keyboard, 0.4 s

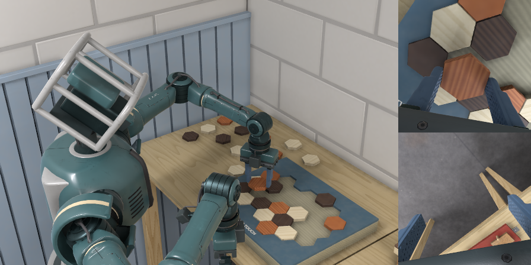R 17 889 928, 0 100 0, -4 0 100, 110. L 146 1055 1481, 0 100 1, 89 1 -46, 57. Base. Camera 1153, -2 51 86, 100 4 0

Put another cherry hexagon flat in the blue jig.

L> d1 f24 w1 x10
